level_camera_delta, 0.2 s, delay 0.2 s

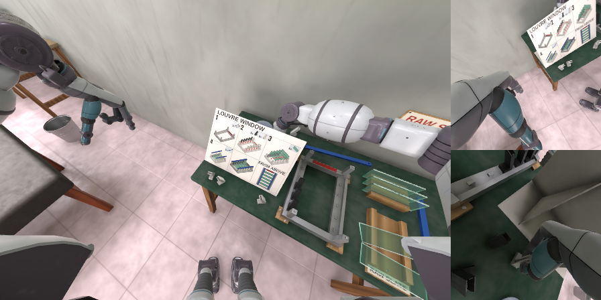R 242 680 534, -10 85 52, -45 42 -79, 0, tips 21 42 152, 25 69 155, 9 54 81. L -370 363 331, -20 91 -37, -43 -42 -80, 85, tips 22 14 152, 22 -130 153, 9 -54 93. Base. Head 0 54. Camera 728, 0 81 58, 100 0 0

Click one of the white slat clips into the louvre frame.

R500495500500500500501t503519494i503481493m500502497 L500500500t500500500i500500500m500500500
